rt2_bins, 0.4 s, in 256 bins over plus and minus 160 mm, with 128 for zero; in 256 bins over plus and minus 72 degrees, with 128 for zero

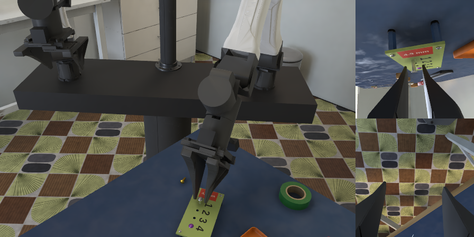R 261 -210 197, 3 2 -100, 1 100 2, 75. L 506 124 47, 69 -27 -67, 39 92 3, 20. Camera 940 110 525, -82 -7 -57, -8 100 0

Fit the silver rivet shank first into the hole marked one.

0 128 128 128 128 128 128 0 128 128 126 128 128 128 223
